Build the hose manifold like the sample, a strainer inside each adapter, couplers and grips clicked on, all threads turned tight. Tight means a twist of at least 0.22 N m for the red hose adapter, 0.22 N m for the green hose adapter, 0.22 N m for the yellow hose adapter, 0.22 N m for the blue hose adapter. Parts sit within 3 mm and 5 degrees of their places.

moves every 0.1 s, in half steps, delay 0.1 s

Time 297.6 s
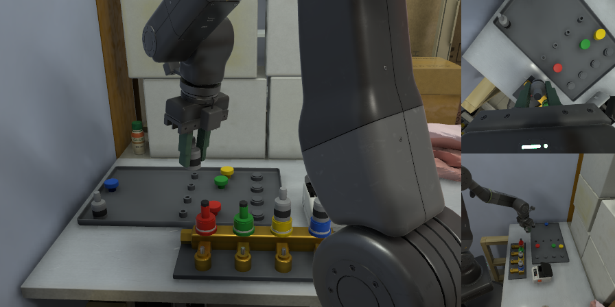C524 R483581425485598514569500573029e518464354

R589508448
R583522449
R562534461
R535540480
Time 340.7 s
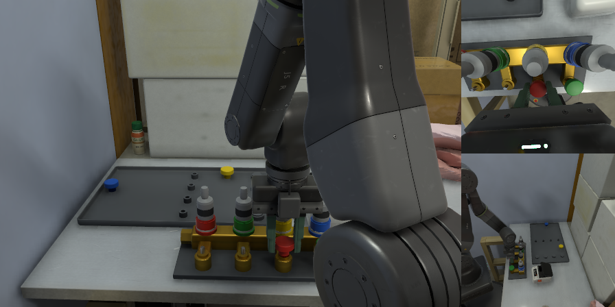C524 R521609396500600500600500499031e521465362

hold
hold
R502494498
R502480498
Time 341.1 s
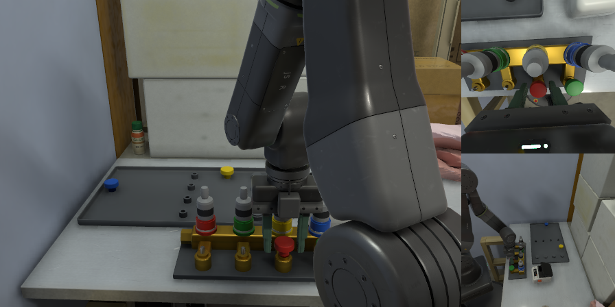C524 R521609396500600500600500499044e521465362

R500472498
R500474498
R502482498
hold
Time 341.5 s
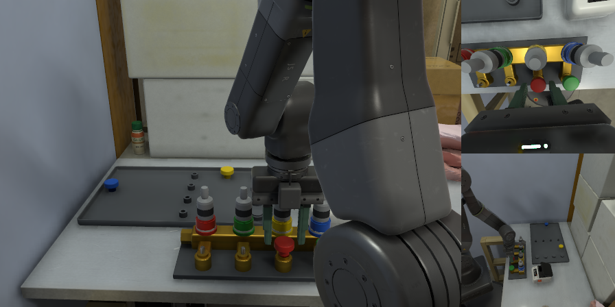C524 R521605396500600500600500499044e524463356

R500498500
hold
hold
R500500498500500500460
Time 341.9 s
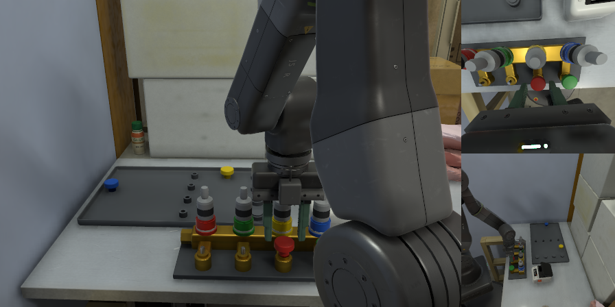C524 R521604396500600500600500499044e525462354

R500500498500500500460
R500500500502500500460
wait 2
R502500500500500500472
hold
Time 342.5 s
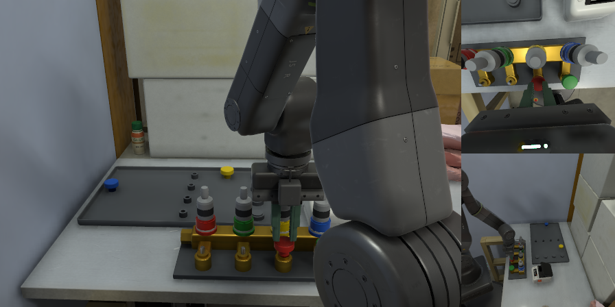C524 R521604396500600501600500499006e524462354

hold
R500502498
R500506498
R500510500
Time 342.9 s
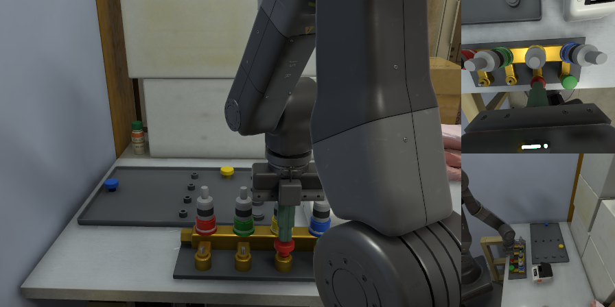C524 R521604396500600501600500499000e524462354

R500512500
R500512500
R500514500
R500520500
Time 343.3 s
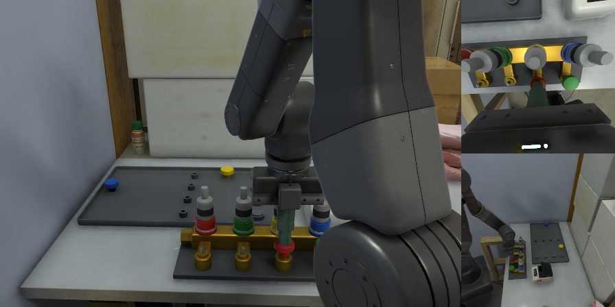C524 R521605396500600501600500499000e523463356

R500524500
R500530500
R500536500
R500538500
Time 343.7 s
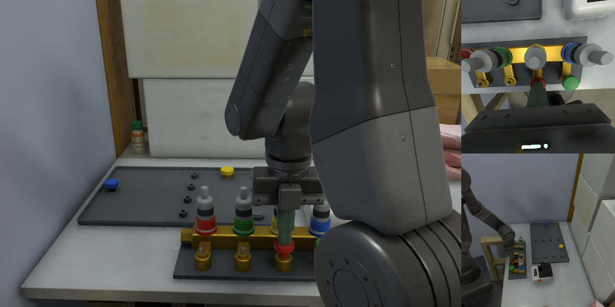C524 R521605396500600501600500499000e523463357

hold
R498502502500500500510
R498502502500500500505
hold
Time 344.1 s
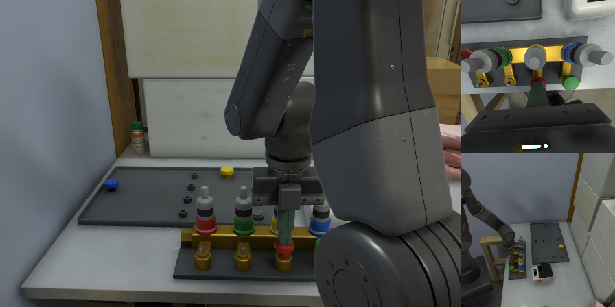C524 R521605396500600501600500499000e524463356

hold
hold
R500500500
hold
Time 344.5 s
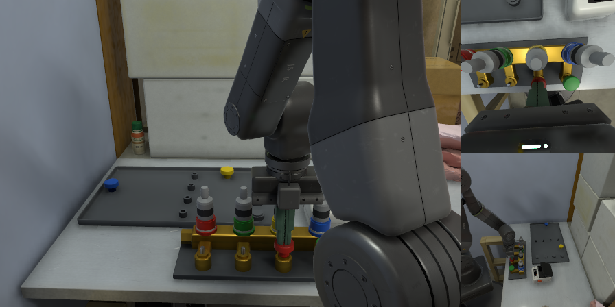C524 R521605396500600501600500499001e523463356

R502498500
R502492500500500500500
R504488499498500500500
hold
R500498498
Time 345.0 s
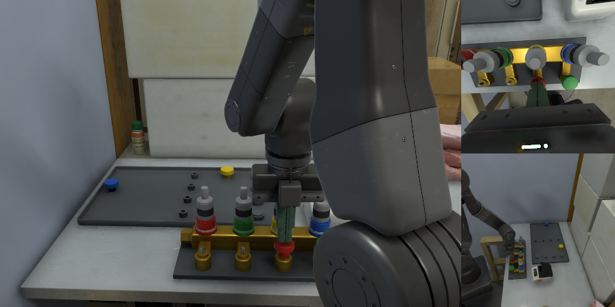C524 R521604396500600500600500499000e524463355

hold
hold
R502500500500500500540
R502500500500500500540
R500500500500500500540
